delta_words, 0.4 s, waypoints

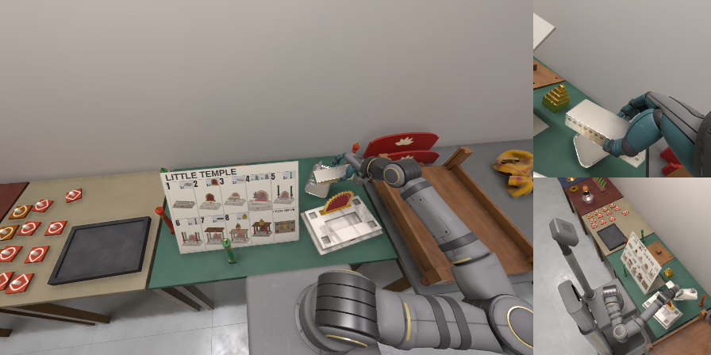R 236 543 464, -33 93 17, -16 -23 96, 39, tips 13 11 104, 17 62 105, 3 62 105. Base. Camera 717, 0 78 63, 100 0 0

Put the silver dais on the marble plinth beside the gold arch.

R right 36 near 101 tipnear 7 ccw 4 tipleft 3 close 14t501520497i500487497m500493498 B500500500
